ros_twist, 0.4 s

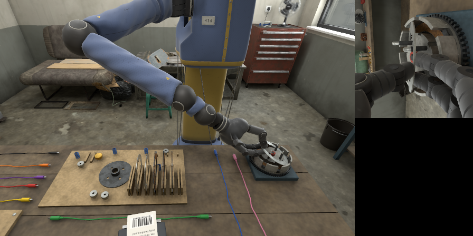R 709 122 98, 3 86 -51, 0 -51 -86, 0, tips 0 -9 175, 15 8 177, -15 8 178. Base. Camera 1228 -190 579, -82 -1 -57, -2 100 1

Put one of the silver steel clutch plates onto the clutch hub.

twist: {linear: {x: 0.001, y: 0.000, z: 0.007}, angular: {x: 0.00, y: 0.00, z: 0.00}}
gripper: {position: 0.000}
thumb: {thumb_x: 0.000, thumb_y: -0.040, thumb_z: 0.025}
index: {index_x: 0.000, index_y: 0.039, index_z: 0.025}
middle: {middle_x: 0.000, middle_y: 0.039, middle_z: 0.025}
cmd_vel: {linear: {x: 0.000, y: 0.000}, angular: {z: 0.000}}
